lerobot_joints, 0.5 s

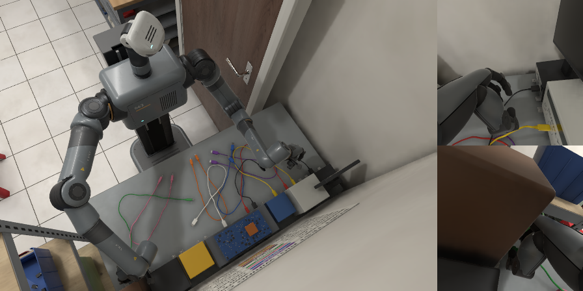R joints 90 58 -122 69 -98 68 -36, 611 -409 38, 25 -2 -97, -26 -96 -4, 0, tips 13 36 108, 25 55 111, 6 45 63, -14 43 56. L joints 21 24 -4 95 -13 -110 115, 577 431 121, 38 5 -92, 33 -94 9, 13, tips 17 -26 108, 26 -67 109, 6 -44 74, -13 -40 67. Torso joints 696. Base. Camera 674 -149 1342, -26 25 -93, 53 84 7
{"right_j1.pos": 89.6, "right_j2.pos": 58.1, "right_j3.pos": -121.8, "right_j4.pos": 68.7, "right_j5.pos": -97.8, "right_j6.pos": 67.8, "right_j7.pos": -35.8, "right_grip.pos": 0, "right_thumb_x.pos": 12.8, "right_thumb_y.pos": 35.5, "right_thumb_z.pos": 107.5, "right_index_x.pos": 24.6, "right_index_y.pos": 55.1, "right_index_z.pos": 110.5, "right_middle_x.pos": 5.6, "right_middle_y.pos": 44.6, "right_middle_z.pos": 63.5, "right_ring_x.pos": -13.6, "right_ring_y.pos": 43.4, "right_ring_z.pos": 55.8, "left_j1.pos": 21.5, "left_j2.pos": 23.9, "left_j3.pos": -4.1, "left_j4.pos": 95.2, "left_j5.pos": -13.5, "left_j6.pos": -109.8, "left_j7.pos": 114.9, "left_grip.pos": 13, "left_thumb_x.pos": 16.8, "left_thumb_y.pos": -26.0, "left_thumb_z.pos": 107.8, "left_index_x.pos": 25.8, "left_index_y.pos": -66.8, "left_index_z.pos": 109.0, "left_middle_x.pos": 5.6, "left_middle_y.pos": -43.8, "left_middle_z.pos": 74.4, "left_ring_x.pos": -13.1, "left_ring_y.pos": -40.3, "left_ring_z.pos": 66.5, "t1.pos": 696.3, "forward.pos": 0.0, "left.pos": 0.0, "turn_left.pos": 0.0}

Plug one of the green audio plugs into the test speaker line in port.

{"right_j1.pos": 88.2, "right_j2.pos": 55.5, "right_j3.pos": -120.6, "right_j4.pos": 63.4, "right_j5.pos": -96.6, "right_j6.pos": 67.7, "right_j7.pos": -38.6, "right_grip.pos": 1, "right_thumb_x.pos": 22.0, "right_thumb_y.pos": 62.4, "right_thumb_z.pos": 88.9, "right_index_x.pos": 22.6, "right_index_y.pos": 28.1, "right_index_z.pos": 85.6, "right_middle_x.pos": 5.6, "right_middle_y.pos": 44.6, "right_middle_z.pos": 63.6, "right_ring_x.pos": -13.6, "right_ring_y.pos": 43.4, "right_ring_z.pos": 55.9, "left_j1.pos": 21.8, "left_j2.pos": 23.9, "left_j3.pos": -4.3, "left_j4.pos": 94.4, "left_j5.pos": -13.4, "left_j6.pos": -109.6, "left_j7.pos": 115.0, "left_grip.pos": 13, "left_thumb_x.pos": 16.1, "left_thumb_y.pos": -25.8, "left_thumb_z.pos": 107.5, "left_index_x.pos": 25.8, "left_index_y.pos": -66.5, "left_index_z.pos": 109.0, "left_middle_x.pos": 5.6, "left_middle_y.pos": -43.5, "left_middle_z.pos": 74.0, "left_ring_x.pos": -13.2, "left_ring_y.pos": -40.3, "left_ring_z.pos": 66.6, "t1.pos": 696.3, "forward.pos": -0.1, "left.pos": 0.0, "turn_left.pos": 0.0}
